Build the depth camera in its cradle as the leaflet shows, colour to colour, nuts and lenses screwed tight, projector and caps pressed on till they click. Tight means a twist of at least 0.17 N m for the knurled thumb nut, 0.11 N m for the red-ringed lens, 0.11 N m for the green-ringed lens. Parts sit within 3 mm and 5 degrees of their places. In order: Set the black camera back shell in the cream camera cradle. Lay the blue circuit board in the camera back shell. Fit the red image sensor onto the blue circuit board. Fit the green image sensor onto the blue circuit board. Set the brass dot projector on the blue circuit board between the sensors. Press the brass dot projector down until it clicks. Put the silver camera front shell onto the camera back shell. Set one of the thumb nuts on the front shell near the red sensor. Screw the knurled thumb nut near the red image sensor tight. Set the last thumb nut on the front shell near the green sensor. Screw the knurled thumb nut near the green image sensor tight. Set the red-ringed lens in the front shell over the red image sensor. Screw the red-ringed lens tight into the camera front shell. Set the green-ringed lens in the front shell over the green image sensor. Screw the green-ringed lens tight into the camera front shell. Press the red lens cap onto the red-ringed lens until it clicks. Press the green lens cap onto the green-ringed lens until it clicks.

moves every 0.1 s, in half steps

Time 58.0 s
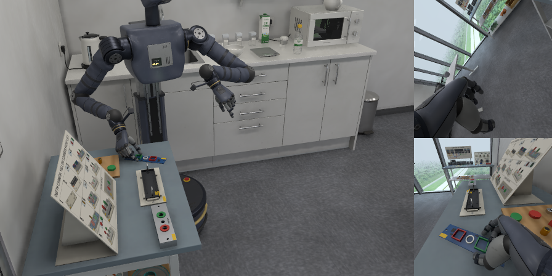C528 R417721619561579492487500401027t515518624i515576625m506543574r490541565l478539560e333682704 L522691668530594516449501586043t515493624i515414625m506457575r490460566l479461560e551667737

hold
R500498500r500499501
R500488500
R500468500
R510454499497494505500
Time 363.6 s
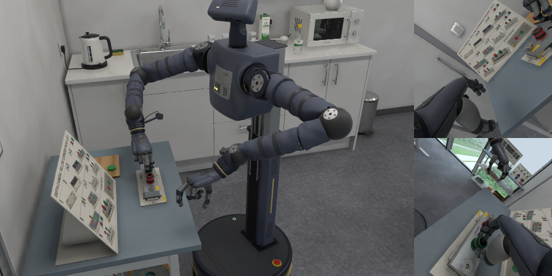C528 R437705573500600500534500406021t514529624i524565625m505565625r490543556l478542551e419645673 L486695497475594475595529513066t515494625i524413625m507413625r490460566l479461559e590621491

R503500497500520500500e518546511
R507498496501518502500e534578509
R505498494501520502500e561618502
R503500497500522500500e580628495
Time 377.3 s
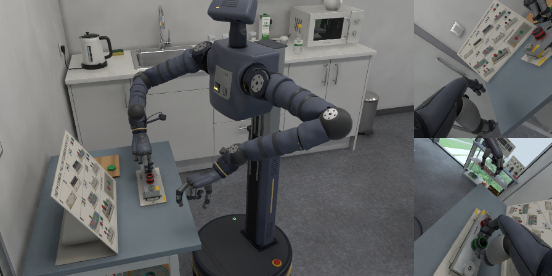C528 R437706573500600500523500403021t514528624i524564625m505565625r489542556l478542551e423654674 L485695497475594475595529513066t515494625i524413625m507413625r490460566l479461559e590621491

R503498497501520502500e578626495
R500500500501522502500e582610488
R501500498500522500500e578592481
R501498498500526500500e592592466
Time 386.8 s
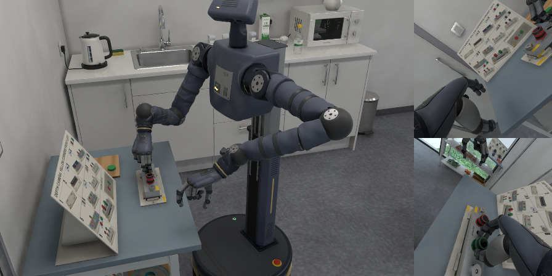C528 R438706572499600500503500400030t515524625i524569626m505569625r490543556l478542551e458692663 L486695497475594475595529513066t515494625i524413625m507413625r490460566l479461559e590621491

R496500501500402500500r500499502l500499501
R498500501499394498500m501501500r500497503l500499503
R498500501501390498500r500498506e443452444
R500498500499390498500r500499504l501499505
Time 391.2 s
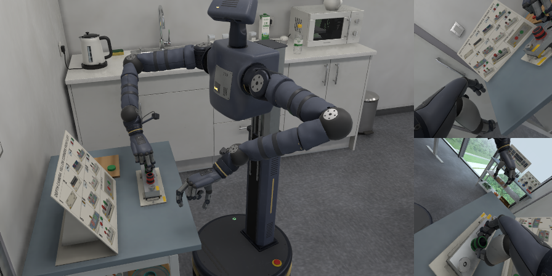C528 R437706572501600500547500412021t513528624i524564625m506564625r490542556l478542551e415628665 L485695497475594475595529513066t515494625i524413625m507413625r490460566l479461559e590621491

R502500499501516502500t507521493r499501500
R504500499501516502500
R504500499501516502500
R513500496498514501500e503524510
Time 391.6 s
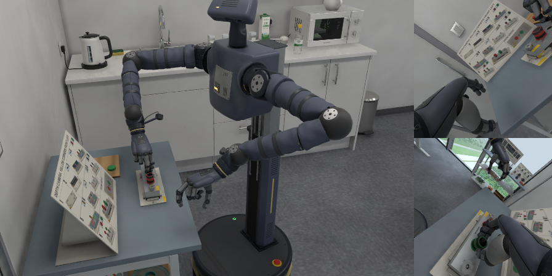C528 R437706572500600500535500406021t512528624i524564625m506564625r490543556l478542551e415625665 L485695497475594475595529513066t515494625i524413625m507413625r490460566l479461559e590621491

R509500495498514501500e515590535
R510498493498512501500t510522494e531638541
R506498492499512502500e550654533
R499500498501514502500e561642523
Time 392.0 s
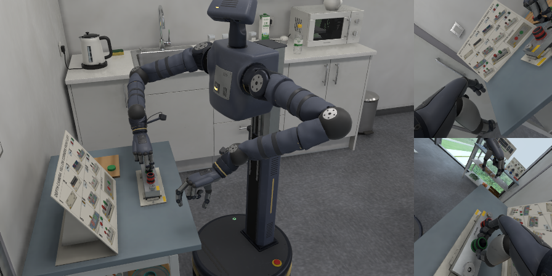C528 R438706572500600499526499403021t511526624i524562625m506563624r490543556l478542551e421649673 L485694497475594475595529513066t515494625i524413625m507413625r490460566l479461559e590621491

R498502501501514502500t511523493i498494498m499495498e558610512
R498502501501514502500e549580502
R501500498501514502500e544568495
R501500498501512502500t512522493i498491497e547564490
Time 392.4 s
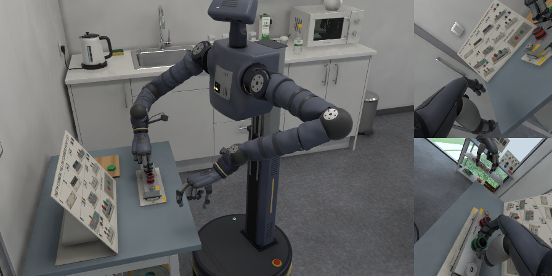C528 R437706572500600500517500401021t512528624i524564625m505564624r490543556l478542551e431668675 L486695496475594475595529513066t515494625i524413625m507413625r490460566l479461559e590621491

R502500499501512502500e547560488
R503500497501512502500e546554486
R503500497501514502500e549552483
R503500497501524502500e580572468
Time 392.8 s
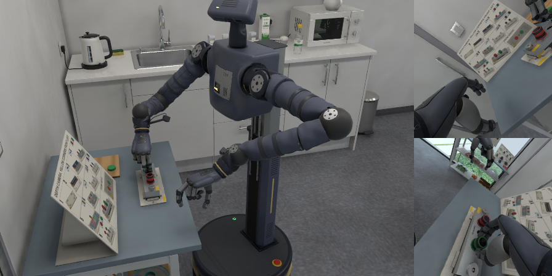C528 R437706572500600500506500400021t512528624i524564625m505564625r490543556l478542551e441679672 L486695497475594475595529513066t515494625i524413625m507413625r490460566l479461559e590621491

R504500499501534502500e609586453
R504500499502526499500e585560462
R504500499502512499500
Rt514522493i498489497m500494498
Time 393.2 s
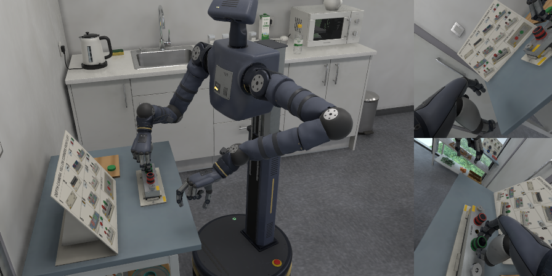C528 R437706573501600500490500401020t512529624i524565625m505563624r490543556l478542551e456691666 L486695496475594475595529513066t515494625i524413625m507413625r490460566l479461559e590621491

hold
hold
Rt511517495i498491497m500495498e508506493
R506500498501498502500t504506499i499496499m500498500e514508490
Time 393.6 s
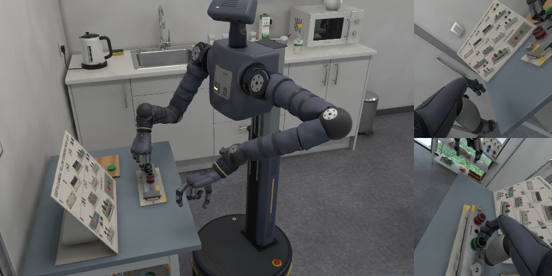C528 R437706573501600500489500401020t512529624i524565625m505563624r490543556l478542551e457691666 L485695497475594475595529513066t515494625i524413625m507413625r490460566l479461559e590621491

R506498498501496502500t500499500i500501500m500501500e515510487
R504498499501492502500t500498500i500502500m500502500e511506486
R502498499501474502500t501497500i500503500m500504500
R502498499500452500500t501496500i500504500m500504500
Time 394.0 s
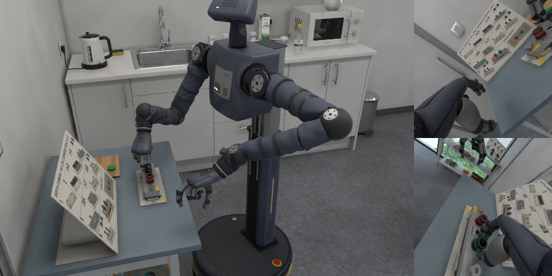C528 R437705572500600499499499400026t511526624i524567625m505566625r490543556l478542551e458692664 L486695497475594475595529513066t515494625i524413625m507413625r490460566l479461559e590621491

R500498500502428499500m500503500
R498500501502410499500
R498500501500402500500t501499500r500498504l500499504
R498500499500402500500t502500500m501501500r500499504l500499503
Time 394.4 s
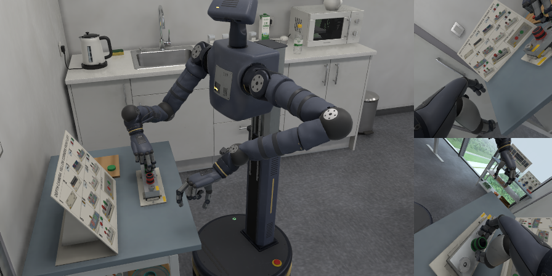C528 R437705573500600500557500417032t512523624i524570626m505569625r490542557l478541552e446684659 L486695497475594475595529513066t515494625i524413625m507413625r490460566l479461559e590621491

R499498498500402500500t502500500i499500500r500498507l501498506
R499498498499402498500t502500500m501501500l501499504e451442440
R501498498499402498500r500499505l500500503e440420445
R500500500500402500500r500500502l500500502e436402446
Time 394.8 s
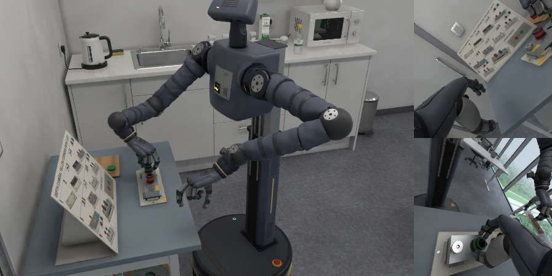C528 R437705572500600500597500476032t515523624i523570626m506570625r490540564l478540558e435671647 L486695497475593475595529513066t515494625i524413625m507413625r490460566l479461559e590621491

R498500501500402500500r500500502e446396439
R498500501500404500500e463400432
R499498498500404500500e479402429
R502498499500406500500l501500501e491408430
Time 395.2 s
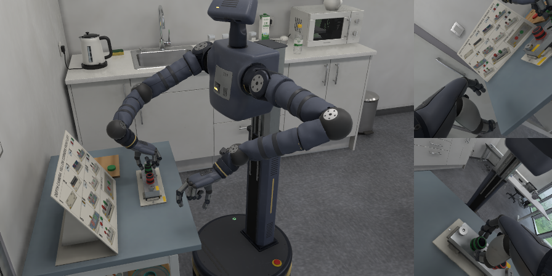C528 R437705572500600500588500547032t515523624i523570626m506570625r490540566l478539559e426649633 L486695497475594475595529513066t515494625i524413625m507413625r490460566l479461559e590621491

R500500500500420500500e501426439
R500500500502438499500e506446458
R501500502502466499500
R501500502500488500500
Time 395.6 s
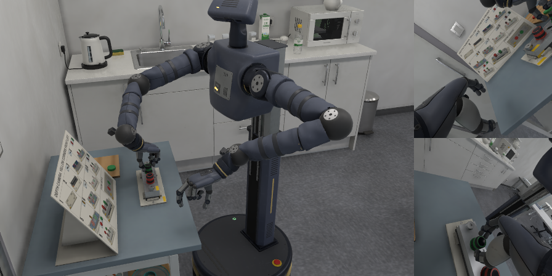C528 R437705572500600500559500581032t515523624i523570626m506570625r490540566l479539560e427637624 L486695496475594475595529513066t515494625i524413625m507413625r490460566l479461559e590621491

hold
hold
R500500500
hold
R498500501
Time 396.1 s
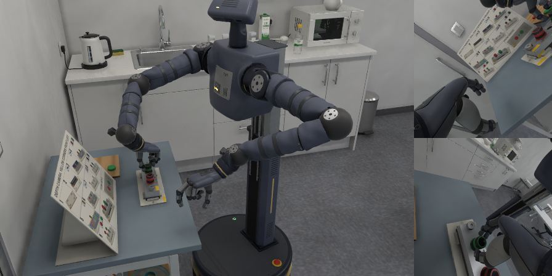C528 R437705572500600500558500581032t515523624i523570626m506570625r490540566l479539560e426638624 L486695496475594475595529513066t515494625i524413625m507413625r490460566l479461559e590621491

hold
hold
hold
R500500500500502500500t500505500i500494500m500496500
hold
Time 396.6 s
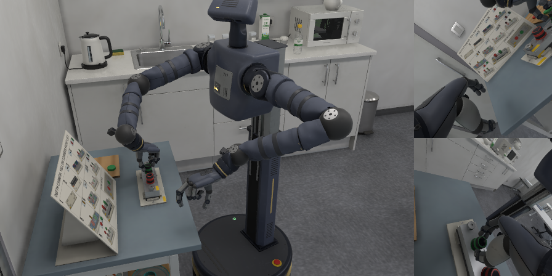C528 R437705572500600500559500581028t515525624i523568626m506568625r490540566l479539560e426638624 L486695496475594475595529513066t515494625i524413625m507413625r490460566l479461559e590621491

R500500500500504500500i500494499m500496500
R500500500500506500500t500504500i500499499m500499500
R500500500500508500500t501504499i500496499m500499499
R500500500500514500500t502513496i499492498m500494498r500500497l500500498
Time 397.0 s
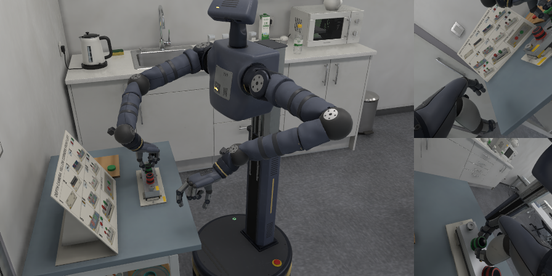C528 R437705572500600500563500578024t515528624i524566625m506567625r490540566l479539560e426638625 L486695497475594475595529513066t515494625i524413625m507413625r490460566l479461559e590621491

R500500500500536500500t503521493i498487497m499490496
R498500501498556501500t503522492i498487496m499489496r500500497l501500497
R501500502498566501500t504522493i498487496r500500497l501500497
R501500502499568498500t507522493
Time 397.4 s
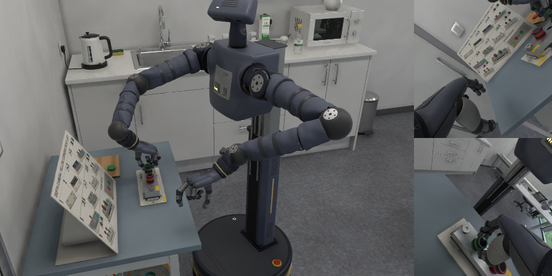C528 R436705573499600500588500547020t509530623i525563625m506566624r490540562l479539556e424640631 L485695497475594475595529513066t515494625i524413625m507413625r490460566l479461559e590621491

R502498499499562498500t510522493m500489496r500500497l500500498
R502498499500550500500t512522493r500500497l500500498
R501498498498530501500t515521493l500500498
R499498498t517521493r500501497l500501498
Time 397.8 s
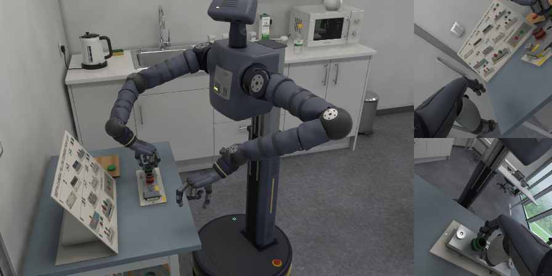C528 R437705572500600500598500519018t508530623i525564625m506564624r490540559l479540554e421641639 L486695497475594475595529513066t515494625i524413625m507413625r490460566l479461559e590621491

hold
Rt515522493i496487496m500492497l500501498
Rt512516495i497490497m500494498
Rt504506499i499496499m500498499l500500501
Rt500499500i501500500m500501500r500500501
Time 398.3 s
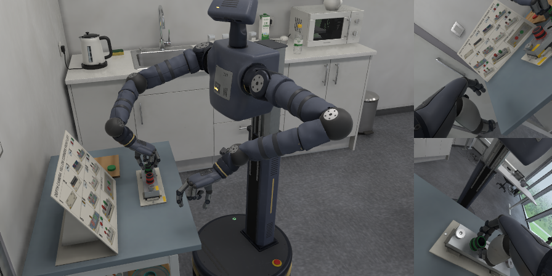C528 R437705572500600500598500519019t509530623i526565625m506564624r490541557l478541552e421641639 L486695496475594475595529513066t515494625i524413625m507413625r490460566l479461559e591621491

Rt500498500i500502500m500502500
Rt501497500i500503500m500503500
Rt501496500i500504500m500504500
hold
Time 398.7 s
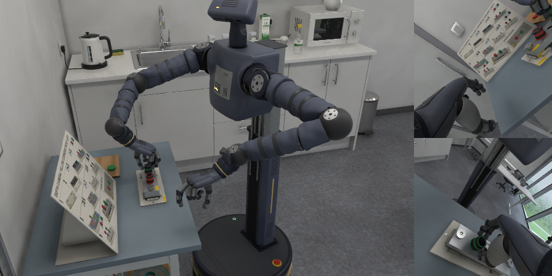C528 R436705572500600500598500518027t509526623i526569625m506568624r490541558l478541553e421641640 L486695497475594475595529513066t515494625i524413625m507413625r490460566l479461559e590621491

Rt500498500m500502500
Rt502498500i499501499r500500502l501499502
Rt504498501i498501500m500501501r500500504l501498503
Rt505498501
Rm500501501r500500502l501499503
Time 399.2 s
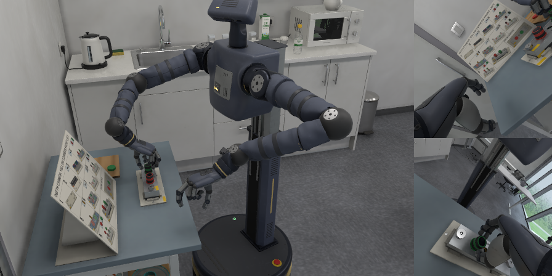C528 R436705572500600500598500518032t512523624i524571625m506570625r490541562l479539556e421641640 L486695497475594475595529513066t515494625i524413625m507413625r490460566l479461559e590621491

Rr500500502l500500502
R501496502t501496500i500504500m500505500r500500502l500500502
R501478502500502500500t501494500i500506500m500507500r500500502
R495460506496508501500r500500502l500500502
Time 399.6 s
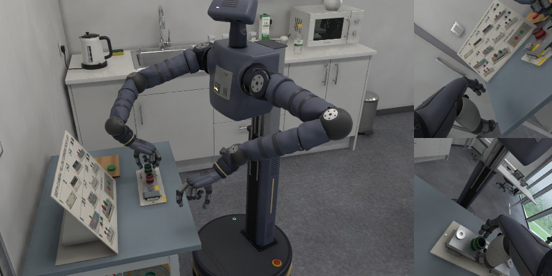C528 R436703572500600500598500518039t514520624i524574626m506574625r490540564l479539558e420640640 L486695496475594475595529513066t515494625i524413625m507413625r490460566l479461559e590621491

R482462518485526507500r500500502
R467476531476546511500
R462490539471556515500
R460500541469560514500
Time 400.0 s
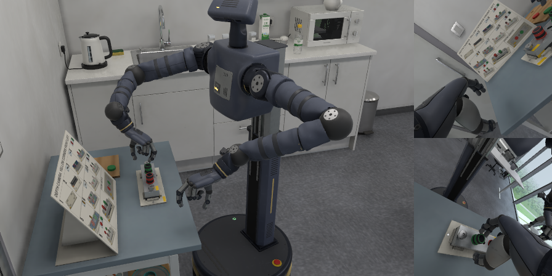C528 R430698577490599486599509488045t515517624i524577626m506577625r490540566l478539560e417638660 L486695497475594475595529513066t515494625i524413625m507413625r490460566l479461559e590621491

R460504539470560511500
R456508534475562506500e516500610
R452512527479562498500e518498587
R445514519481564493500e520508567
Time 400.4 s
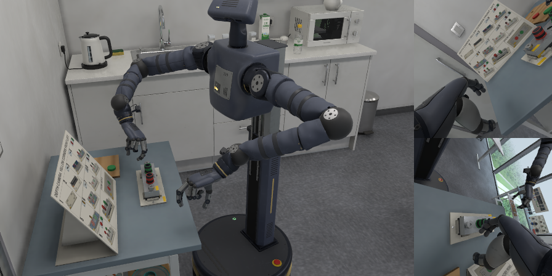C528 R420699584476594476582506444045t515517624i524577626m506577625r490540566l478539560e419638683 L486695497475594475595529513066t515494625i524413625m507413625r490460566l479461559e590621491

R441514512483564491500e517508551
R440514508484564488500
R438516508485564486500
R437516506485564486500
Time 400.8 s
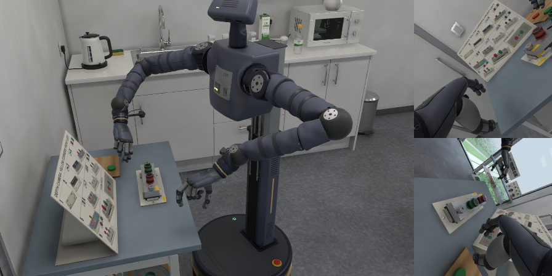C528 R407702586473594477547492412045t515517624i524577626m506577625r490540566l478539560e423640692 L486695497475594475595529513066t515494625i524413625m507413625r490460566l479461559e590621491

R439514504488564487500
R440514503490562486500
R451510502492550488500
R465508500497538490500e512536498
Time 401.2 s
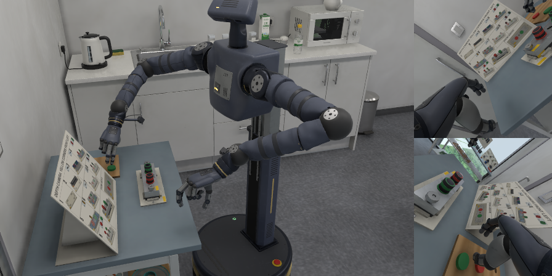C528 R395705587474595481504482402045t515517624i524577625m506577625r490540566l478539560e424642694 L486695497475594475595529513066t515494625i524413625m507413625r490460566l479461559e590621491

R473506500500532492500e520556498
R473506500498530492500e534584494
R469506501499530490500e546606480
R465508502502534487500e557616460
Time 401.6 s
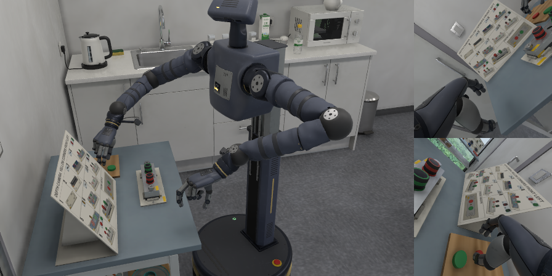C528 R389706587478596486480481404045t515517624i524577625m506577625r490540566l478539560e431659692 L486695497475594475595529513066t515494625i524413625m507413625r490460566l479461559e590621491

R463508503504536484500e559610438
R459508502505540482500e558602414
R451510502510548476500e553588378
R454516501512548471500e543562366
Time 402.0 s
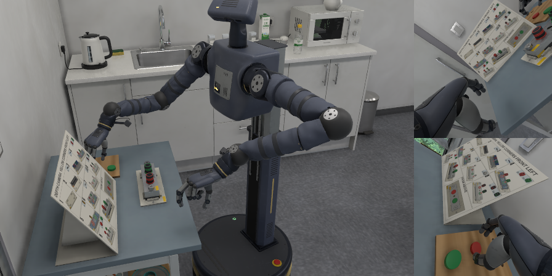C528 R380708588489599494450490414045t515517624i524577625m506577625r490540566l478539560e443680674 L486695497475594475595529513066t515494625i524413625m507413625r490460566l479461559e590621491

R470526499510534478500e529532402
R485526498505518490500e515512447
R493514498503506497500e506504479
hold
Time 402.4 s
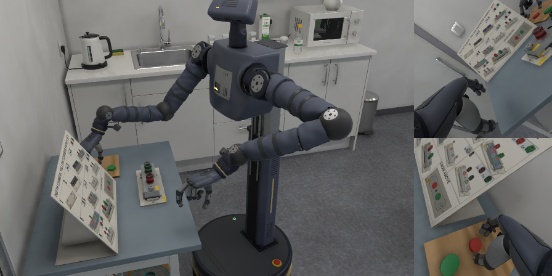C528 R376713589501600500435500424045t515517624i524577625m506577625r490540566l478539560e447685660 L486695496475594475595529513066t515494625i524413625m507413625r490460566l479461559e590621491

hold
hold
hold
hold
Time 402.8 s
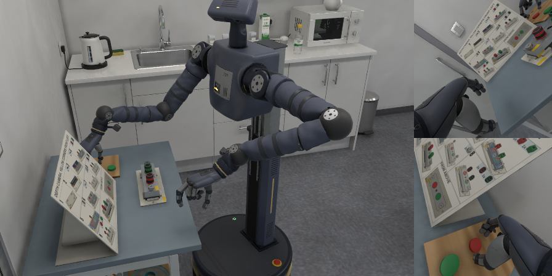C528 R376713589500600500435500424045t515517624i524577625m506577625r490540566l478539560e447685660 L486695497475594475595529513066t515494625i524413625m507413625r490460566l479461559e590621491

R500498500
hold
hold
R500514500
R500526500
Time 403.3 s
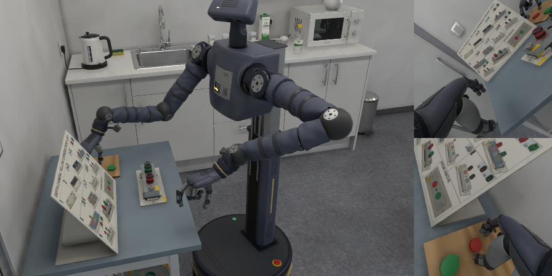C528 R376715589500600500436500424045t515517624i524577625m506577625r490540566l478539560e447685660 L486695496475594475595529513066t515494625i524413625m507413625r490460566l479461559e590621491

R502530499
R502524499
R500516500
hold
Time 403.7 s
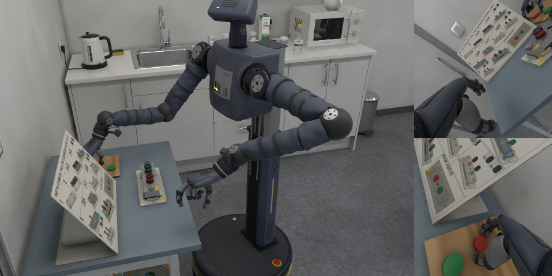C528 R376719588500600500436500424045t515517624i524577625m506577625r490540566l478539560e448686660 L486695497475594475595529513066t515494625i524413625m507413625r490460566l479461559e590621491

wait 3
Ri499500500
R501502502
hold
hold
Rt500504500i500496500m500496500
Rt500505500i500495500m500495500
Rm500495500
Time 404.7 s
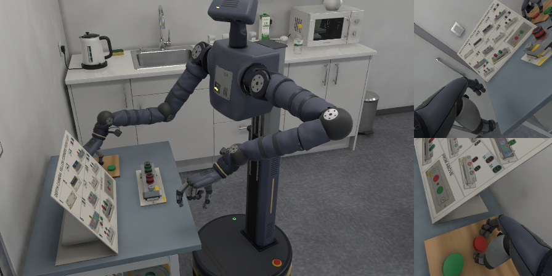C528 R376719589500600500436500424039t515520624i523574625m506573625r490540566l478539560e448686660 L486695497475594475595529513066t515494625i524413625m507413625r490460566l479461559e590621491

Rt500504500i500495500m500495500
Rt500504500i500495500m500495500
Rt500504500i500495500m500495500
Rt500504500i500494500m500495500
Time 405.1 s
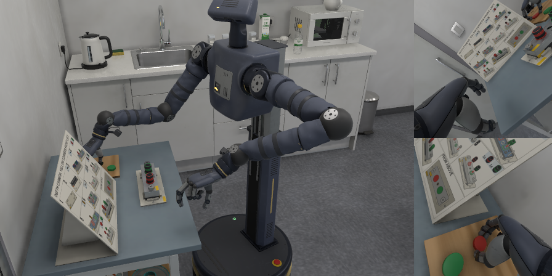C528 R376719589500600500436500424032t515522625i523569626m506569626r490540566l478539560e448686660 L486695497475594475595529513066t515494625i524413625m507413625r490460566l479461559e590621491

Rt500499500i500494500m500500499
Rt500504499i500498499m500498499
Rt501511497i499496498m500495498r500500498l501501498
Rt502519496i499494498m500492498r500500497
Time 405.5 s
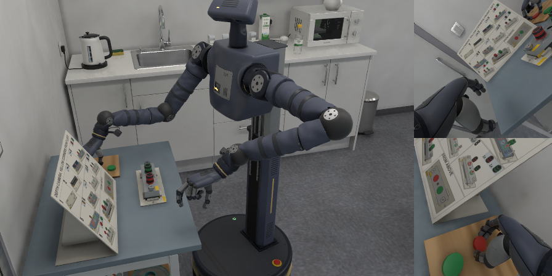C528 R376719589500600500435500424030t515523624i524568625m506568625r490541565l479539559e448686660 L486695497475594475595529513066t515494625i524413625m507413625r490460566l479461559e590621491

Rt502519495i499492498l501500497
Rt501517496m500492497r500500497l501500497
Rr500500497
Rm499491497r500500497l500500498
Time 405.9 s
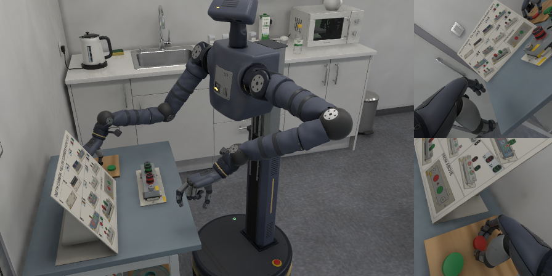C528 R376719589500600500435500424029t515524624i524568625m507568625r490540561l480539555e448686660 L486695497475594475595529513066t515494625i524413625m507413625r490460566l479461559e590621491

Rr500500497l500500498
hold
R500498500r500501497l500501498
R502478499499500502500
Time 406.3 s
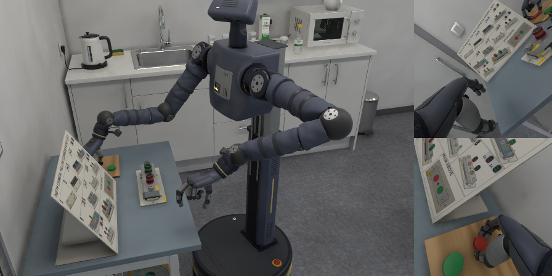C528 R376719589500600500436500424028t515524624i524568625m506567625r490541558l479540553e448686660 L486695497475594475595529513066t515494625i524413625m507413625r490460566l479461559e590621491

R507452496497498505500
R524428489490492516500r499501499l500501499
R545416482485486525500
R561416475482480530500e547530511
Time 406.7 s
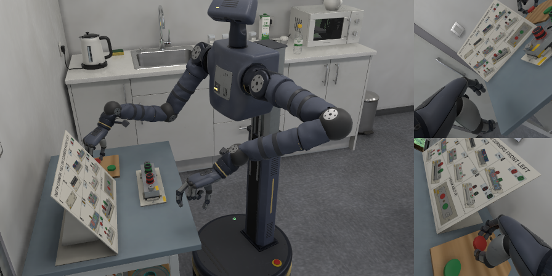C528 R382703585486599492442485420028t515524624i524568625m506567625r490542557l478541552e451687663 L486695497475594475595529513066t515494625i524413625m507413625r490460566l479461559e590621491

R569424471480478529500r500501499l500501499e544526514
R579446464483474526500e536520523
R588468459487470521500e530516522
R594486453493466512500e526512511
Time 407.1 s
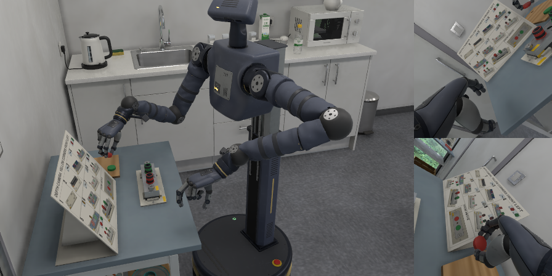C528 R399692577473593476464467413028t515524624i524568625m506567625r490543556l478542551e459692667 L486695497475594475595529513066t515494625i524413625m507413625r490460566l479461559e590621491

R596496452498466507500e517508501
R594500451503466503500e508504491
R593502449508466498500e497500478
R593502447514466492500e485494463
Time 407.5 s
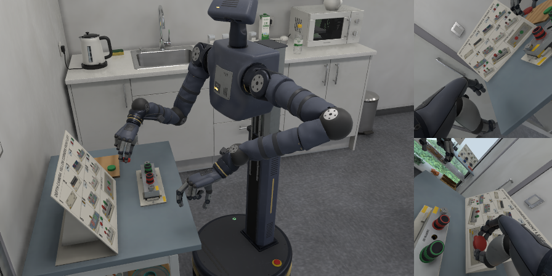C528 R420692566478594473487470405028t515524624i524568625m506567625r490543556l478542551e461693665 L486695497475594475595529513066t515494625i524413625m507413625r490460566l479461559e590621491

R591506448523466485500
R586514447533468478500
R577522452541470475500
R554530465532478482500
